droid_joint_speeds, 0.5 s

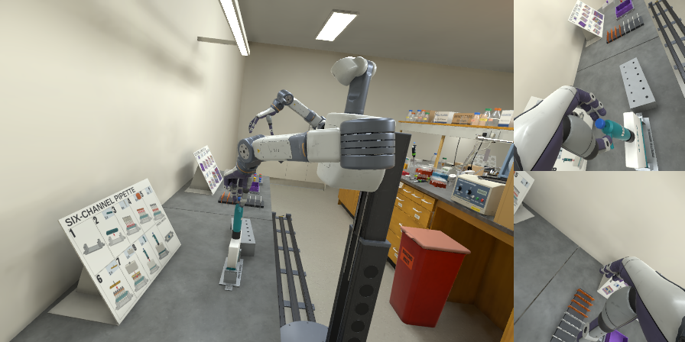R joints 82 103 -51 129 -86 80 -151, 376 -409 462, 0 0 -100, 100 0 0, 96, tips 15 -12 123, 21 106 124, 4 106 125, -13 107 122, -28 104 102. L joints 102 68 -112 121 102 -42 -22, 444 189 272, 0 -2 -100, -38 92 -2, 33, tips 15 -23 124, 24 -71 126, 6 -70 125, -10 -40 66, -22 -40 59. Torso joints 807. Base. Camera 435 1026 565, -4 -98 -22, -99 2 12

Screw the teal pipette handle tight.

[0.00, -0.01, 0.01, -0.01, 0.00, 0.01, 0.00, 0.00, 0.000, 0.000, 0.000, 0.000, 0.000, 0.000, 0.000, 0.000, 0.000, 0.000, 0.000, 0.000, 0.000, 0.000, 0.000, -0.35, 0.00, 0.36, 0.44, -1.54, -0.52, 2.41, 0.66, 0.000, 0.000, 0.000, 0.000, 0.000, 0.000, 0.000, 0.000, 0.000, 0.000, 0.000, 0.000, 0.000, 0.000, 0.000, -0.003, 0.000, 0.000, 0.000]
